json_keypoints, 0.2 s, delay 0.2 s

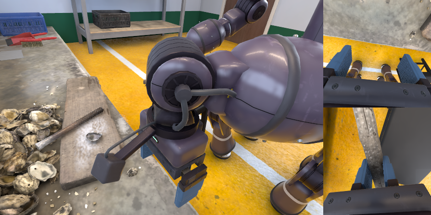R 332 -417 114, 6 -8 -99, -80 -60 0, 23. L 687 40 261, -1 0 -100, 0 -100 0, 94. Camera 814 186 517, -49 -67 -56, -83 56 6
{"right": {"points": [323.8, -406.9, 233.4, 349.0, -403.7, 114.1, 314.2, -429.7, 114.0]}, "left": {"points": [687.9, 40.2, 380.7, 687.0, -17.0, 260.8, 687.1, 97.0, 260.6]}}

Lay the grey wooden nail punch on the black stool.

{"right": {"points": [252.5, -401.8, 216.9, 266.4, -410.6, 97.6, 247.5, -417.3, 97.6]}, "left": {"points": [687.9, 40.2, 380.8, 686.8, -17.0, 260.8, 687.0, 97.0, 260.7]}}
